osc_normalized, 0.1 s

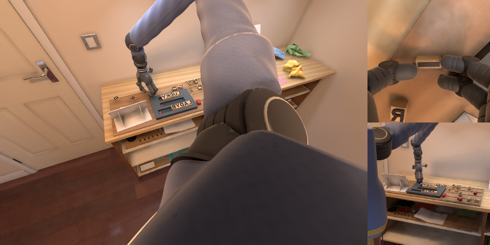R 728 -634 27, 1 0 -100, -100 5 -1, 28, tips 0 -27 158, 15 25 160, -15 24 159. Base. Head -59 51. Camera 96 -74 709, 32 -53 -78, -86 -52 0

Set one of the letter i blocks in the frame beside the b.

[0.002, 0.000, 0.016, 0.000, 0.000, 0.000, 0.66, 0.000, 0.000, 0.000, 0.000, 0.000, 0.000, 0.000, 0.000, 0.000, 0.000, 0.000, 0.000, 0.000, 0.000]
